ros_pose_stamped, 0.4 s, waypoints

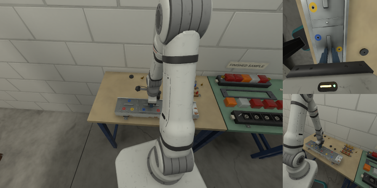R 402 -50 82, 0 0 -100, 94 -33 0, 13. Base. Head -15 52. Camera -4 130 747, 60 -17 -78, -27 -96 0
pose: {position: {x: 0.4016, y: -0.0497, z: 0.0818}, orientation: {x: -0.816, y: -0.578, z: 0.002, w: 0.001}}
gripper: {position: 0.0135}
base: {forward: 0.0000, left: 0.0000, turn_left: 0.000}
head: {pan: -0.269, tilt: 0.901}

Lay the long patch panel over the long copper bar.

pose: {position: {x: 0.4022, y: -0.0494, z: 0.0751}, orientation: {x: -0.816, y: -0.578, z: 0.001, w: 0.000}}
gripper: {position: 0.0004}
base: {forward: 0.0001, left: 0.0000, turn_left: -0.001}
head: {pan: -0.268, tilt: 0.901}
